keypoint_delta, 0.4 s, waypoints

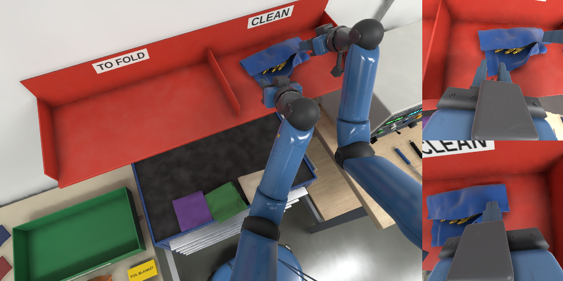R 290 608 642, -35 71 61, 87 0 50, 0. L 161 608 489, -15 54 83, 99 1 17, 26. Base. Camera 991, -2 90 44, 100 2 0

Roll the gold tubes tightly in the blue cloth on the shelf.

R500500500496501497504501502 L500500503500500499500501499 B500500500
